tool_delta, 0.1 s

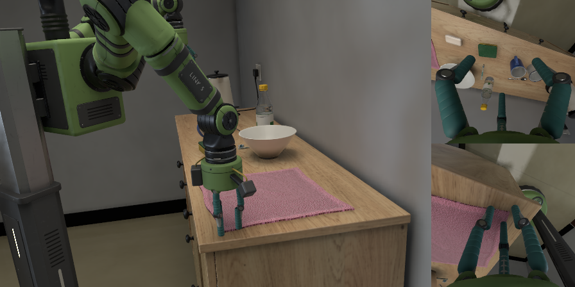R -7 381 723, 0 100 0, -48 0 -87, 37. L -139 107 1361, 0 100 0, -80 0 60, 102. Camera 1197, -2 27 96, 100 8 0

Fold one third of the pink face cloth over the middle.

R500500501499499500491 L500499500
